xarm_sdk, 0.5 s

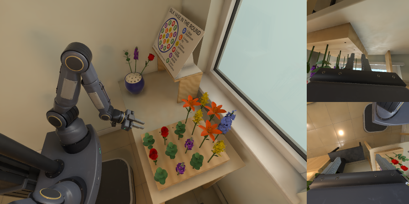R 283 -377 409, 0 0 -100, 0 100 0, 110. L 437 147 58, 76 -18 -63, 24 97 2, 21. Base. Camera 458 -298 806, 8 63 -77, 98 -20 -6
right.set_servo_cartesian([282.5, -376.9, 408.7, -180.0, -0.1, -180.0])
right.set_gripper_position(850)
left.set_servo_cartesian([437.2, 147.3, 58.0, 178.4, 51.1, 164.9])
left.set_gripper_position(159)
base.move(0.0, 0.0, 0.0)

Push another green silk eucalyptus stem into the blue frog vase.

right.set_servo_cartesian([282.4, -377.5, 408.5, -180.1, -0.1, -180.0])
left.set_servo_cartesian([425.3, 43.7, 48.2, 179.7, 58.8, 155.4])
base.move(0.0, -0.1, 0.0)
